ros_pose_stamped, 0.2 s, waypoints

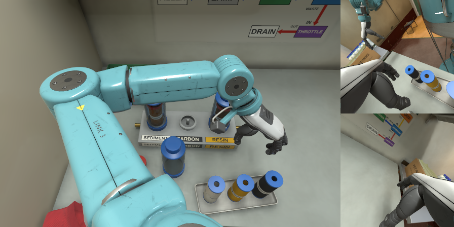R 460 -105 258, 0 0 -100, 100 0 0, 96, tips 15 -12 123, 21 106 124, 4 106 125. L 374 209 199, 0 1 -100, -25 97 0, 62, tips 15 -8 124, 21 -85 126, 4 -86 125. Base. Camera 71 256 671, 48 32 -82, 53 -85 -2
right_pose: {position: {x: 0.4601, y: -0.1053, z: 0.2582}, orientation: {x: 0.707, y: 0.707, z: 0.000, w: 0.000}}
right_gripper: {position: 0.0960}
right_thumb: {thumb_x: 0.0150, thumb_y: -0.0120, thumb_z: 0.1231}
right_index: {index_x: 0.0212, index_y: 0.1056, index_z: 0.1243}
right_middle: {middle_x: 0.0040, middle_y: 0.1063, middle_z: 0.1253}
left_pose: {position: {x: 0.3743, y: 0.2088, z: 0.1993}, orientation: {x: -0.126, y: 0.992, z: 0.003, w: 0.002}}
left_gripper: {position: 0.0620}
left_thumb: {thumb_x: 0.0151, thumb_y: -0.0084, thumb_z: 0.1243}
left_index: {index_x: 0.0209, index_y: -0.0853, index_z: 0.1256}
left_middle: {middle_x: 0.0039, middle_y: -0.0855, middle_z: 0.1250}
base: {forward: 0.0000, left: 0.0000, turn_left: 0.000}

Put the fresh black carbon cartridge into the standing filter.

right_pose: {position: {x: 0.4603, y: -0.1054, z: 0.2580}, orientation: {x: 0.707, y: 0.707, z: 0.000, w: 0.000}}
left_pose: {position: {x: 0.3615, y: 0.1621, z: 0.1814}, orientation: {x: -0.059, y: 0.998, z: -0.001, w: 0.001}}
left_gripper: {position: 0.0623}
left_thumb: {thumb_x: 0.0152, thumb_y: -0.0080, thumb_z: 0.1243}
left_index: {index_x: 0.0209, index_y: -0.0856, index_z: 0.1256}
left_middle: {middle_x: 0.0039, middle_y: -0.0857, middle_z: 0.1251}
base: {forward: 0.0001, left: -0.0001, turn_left: 0.000}
